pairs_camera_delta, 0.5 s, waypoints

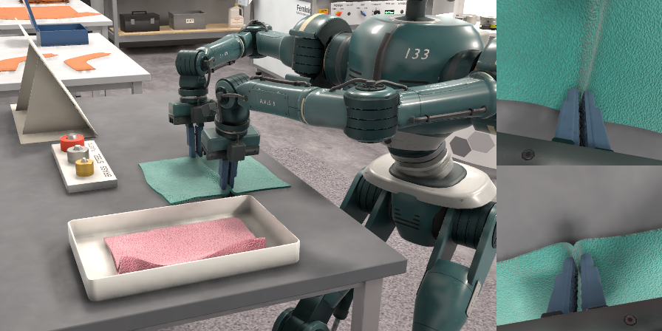R -124 -32 1533, 2 97 25, 92 -11 37, 6. L -45 35 1352, -9 85 51, 93 -12 36, 4. Base. Camera 1316, 1 -94 -34

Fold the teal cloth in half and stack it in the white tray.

R: position x=-10 y=-106 z=-58 rotation rx=+1.1 ry=-4.4 rz=-1.4 grip=-5 | L: position x=+6 y=-108 z=-50 rotation rx=-0.3 ry=+0.0 rz=+0.0 grip=-4 | base forward=+0 left=+0 turn_left=+0.0
